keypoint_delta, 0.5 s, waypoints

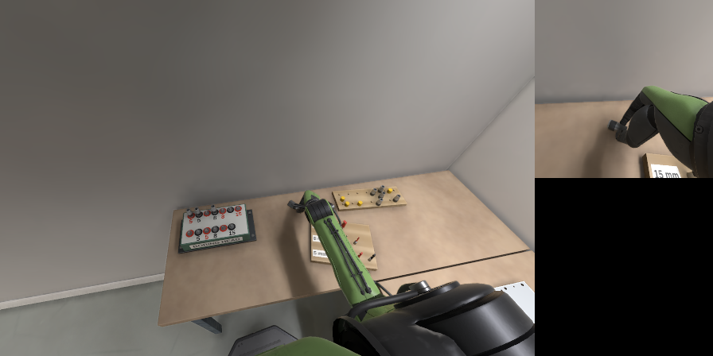R 130 713 467, -27 95 16, 39 -4 92, 3, tips 15 34 124, 16 59 125, 6 44 65, -10 42 56. Base. Head -17 49. Camera 755, 0 75 66, 100 0 0

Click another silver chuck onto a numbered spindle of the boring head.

R499458499503499507500500498t502506499i500495498m500501500r500501501 B500500500 E501500
